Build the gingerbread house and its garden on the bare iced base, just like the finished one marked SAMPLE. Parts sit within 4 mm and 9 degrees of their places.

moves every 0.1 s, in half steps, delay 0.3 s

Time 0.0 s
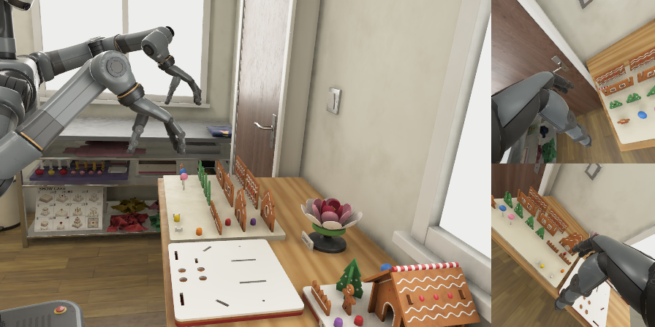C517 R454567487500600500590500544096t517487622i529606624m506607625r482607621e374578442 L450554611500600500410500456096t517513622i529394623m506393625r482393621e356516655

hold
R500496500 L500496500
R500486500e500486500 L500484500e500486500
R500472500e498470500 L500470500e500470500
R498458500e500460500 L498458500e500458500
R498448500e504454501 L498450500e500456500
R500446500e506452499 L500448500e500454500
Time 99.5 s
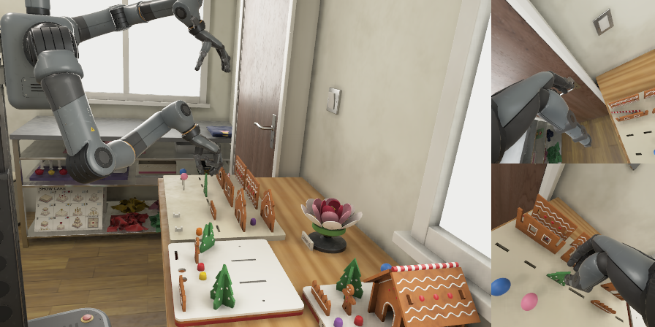C517 R481605562500600499597500524016t517530623i525563624m506562625r487540567e417577478 L476522615500600500412500452096t517513622i529394623m506393625r482393621e378484652

Rt500503500i500495500m500494500
R500500500t500503500i500495500m500495500
Rt500499500i500495500m500500499
Rt500502500i500499500m500498499
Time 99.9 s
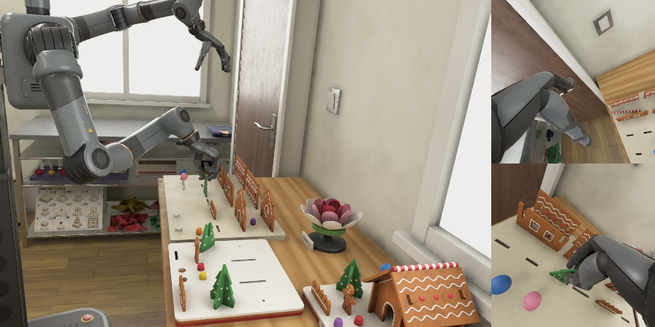C517 R481610562500600500597500524006t517534623i524558625m506556625r487540567e415577477 L475522615500600500412500452096t517513622i529394623m506393625r482393621e378484652

Rt500506498i500499499m500496498r500500499
Rt501511497i500498498m500494498r500500497
R500492500i500496498
R500480498t501510497m500494497r500500497
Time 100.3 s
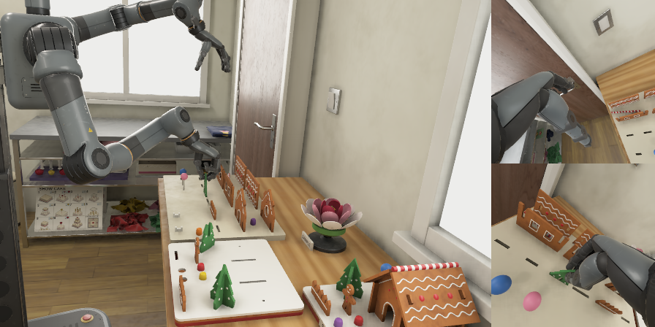C517 R481610562500600500597499524004t517534624i524554625m506554625r487540567e415577477 L475522615500600500412500452096t517513622i529394623m506393625r482393621e378484652

R503470494r500500497e513494496
R508466487500496500500r500500497
R521464464500490500500r500500497
R534464440500484500500
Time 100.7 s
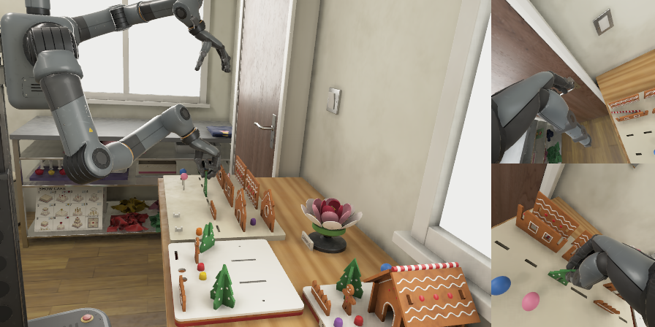C517 R481608562500600500597499524002t517536623i524554624m506554625r487540564e415577477 L476522616500600500412500452096t517513622i529394623m506393625r482393621e378484652

R540466425500478498500r500501497
R542470415500476498500
R541474409502476498500
R537476408502474498500r500501499
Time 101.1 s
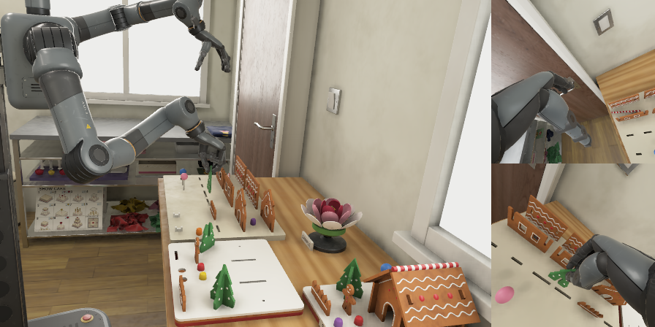C517 R486599553501600500594499533001t517536623i524554624m506553625r487540560e418574470 L475522616500600500412500452096t517513622i529394623m506393625r482393621e378484652

R531478405500474498500
R525480404500476498500
R519482402500476500500r500501499
R515484401500476500500
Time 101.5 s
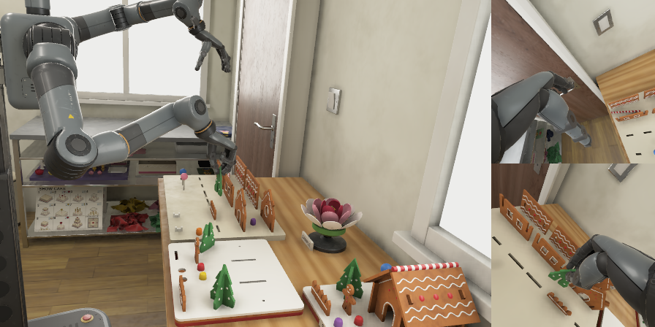C517 R494593533502600502586497551001t517536623i524554624m506553625r487542558e416565454 L476522615500600500412500452096t517513622i529394623m506393625r482393621e378484652

R509484400502474498500
R503484400502474498500
R497484401500476498500
R491486400500476500500
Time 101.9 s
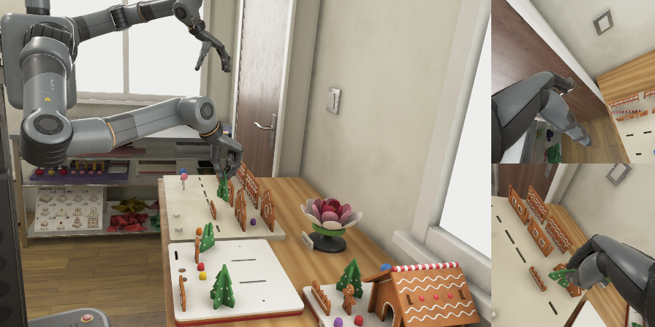C517 R498589511503600503575496566001t517536623i524554624m506553625r486543557e410554439 L476522615500600500412500452096t517513622i529394623m506393625r482393621e378484652

R485490399500474500500
R483492403500474500500
R481496413500478500500
R482498427500484500500
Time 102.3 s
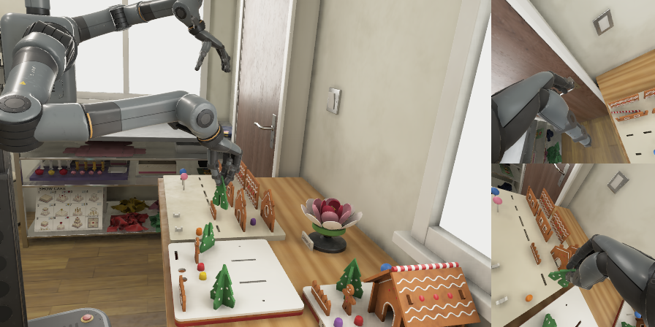C517 R498586491504600504563494577001t517536623i524554624m506553625r486543557e402545431 L475522615500600500412500452096t517513622i529394623m506393625r482393621e378484652

R485504449500490500500
R490508472500494502500
R495506489
hold
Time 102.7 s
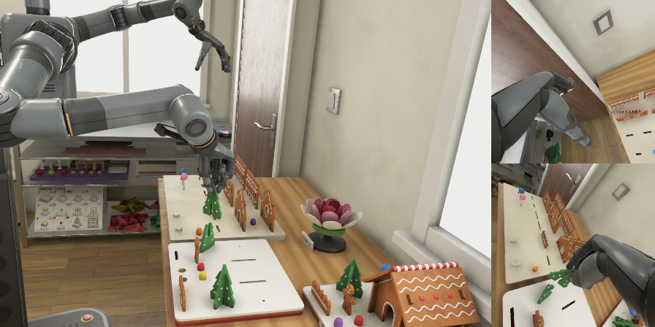C517 R493585472504600506550493586001t517536623i524554624m506553625r486543557e395542429 L476522615500600500412500452096t517513622i529394623m506393625r482393621e378484652

R500502500
hold
hold
hold
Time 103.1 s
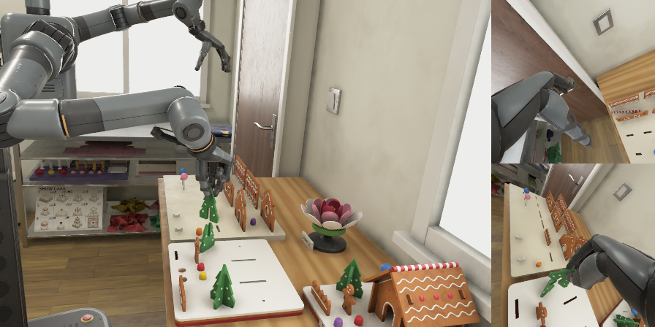C517 R492586468504600506548493588001t517536623i524554624m506553625r486543557e394543429 L476522615500600500412500452096t517513622i529394623m506393625r482393621e378484652

R500500500500496500500
R502502498500494502500
R503506496500494502500
R500506498
R500508500500498500500
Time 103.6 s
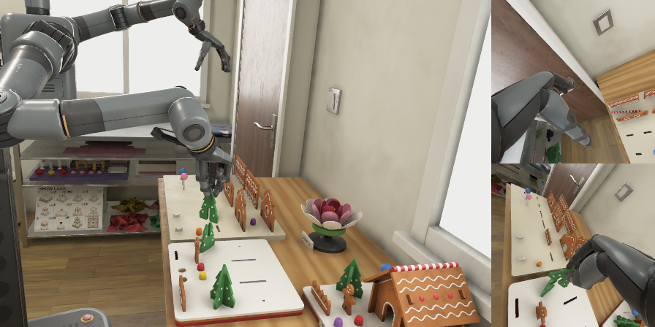C517 R492586468503600506546494589001t517536623i524554624m506553625r486543557e395543429 L475522615500600500412500452096t517513622i529394623m506393625r482393621e378484652

R500508500
R500508500
R500508500
R500508500
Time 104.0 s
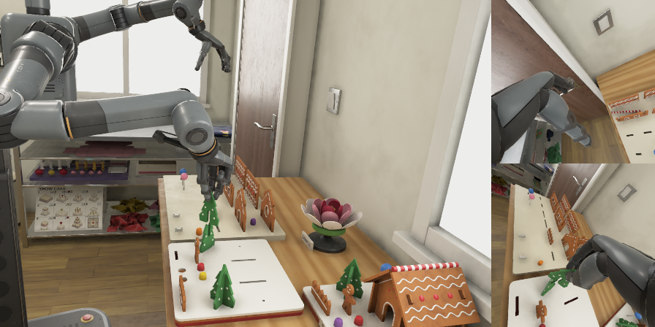C517 R492588468502600506544494590001t517536623i524554624m506553625r486543557e396543429 L476522615500600500412500452096t517513622i529394623m506393625r482393621e378484652

R500510500
R498510500
R498510500
R500510500
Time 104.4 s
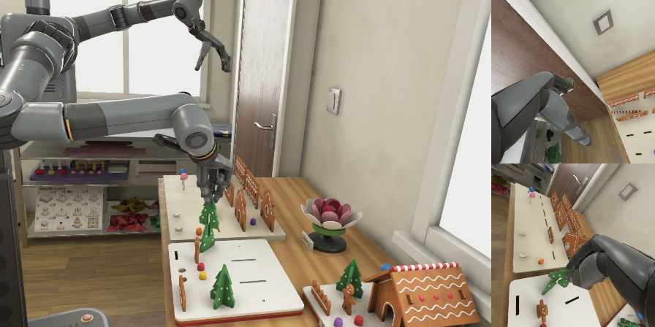C517 R492590468502600506544494590001t517536623i524554624m506553625r486543557e396543429 L476522615500600500412500452096t517513622i529394623m506393625r482393621e378484652

R500510500
R500510500
R500512500
R500512500
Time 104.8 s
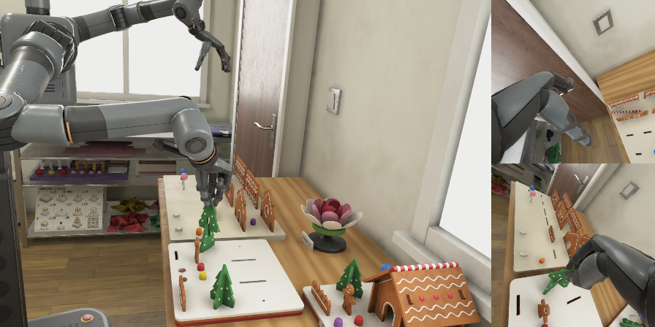C517 R492592468502600506544494590001t517536623i524554624m506553625r486543557e396544430 L475522615500600500412500452096t517513622i529394623m506393625r482393621e378484652

R498510500
R498510500
R500510500
R500510502
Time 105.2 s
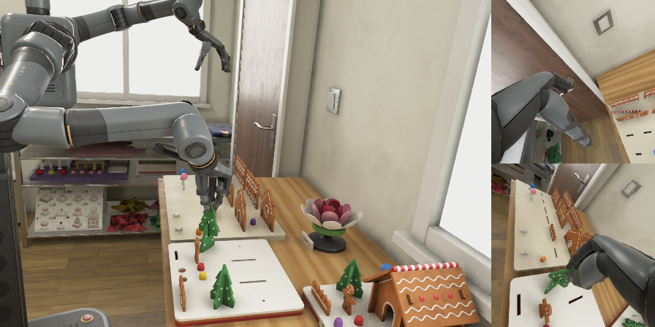C517 R492595468502600506544494590001t517536623i524554624m506553625r486543557e396545430 L476522615500600500412500452096t517513622i529394623m506393625r482393621e378484652

R500510502
R500510500
R500510500
R500510500
